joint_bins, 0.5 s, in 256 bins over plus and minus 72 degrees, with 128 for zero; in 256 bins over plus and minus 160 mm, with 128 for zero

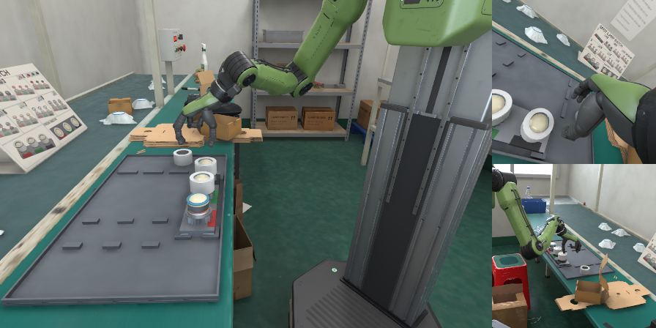R joints -8 34 119 -84 57, 426 -369 874, 5 -6 -100, 72 -69 7, 65, tips 15 7 124, 24 87 125, 6 86 125, -10 40 66. Torso joints 747. Base. Camera 768 290 1150, -56 -71 -43, -79 61 1

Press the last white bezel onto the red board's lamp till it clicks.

132 136 100 133 155 171 128 128 128 128 128 128 128 128 128 128 128 128 128 128 128 128
